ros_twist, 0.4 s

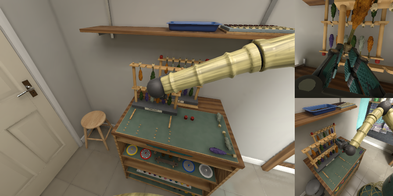R 760 -6 331, 91 -32 -25, 37 91 19, 16. Camera 136 17 647, 78 17 -60, 21 -98 0

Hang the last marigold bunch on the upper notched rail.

twist: {linear: {x: 0.060, y: 0.093, z: 0.114}, angular: {x: -0.43, y: -0.35, z: 0.40}}
gripper: {position: 0.014}
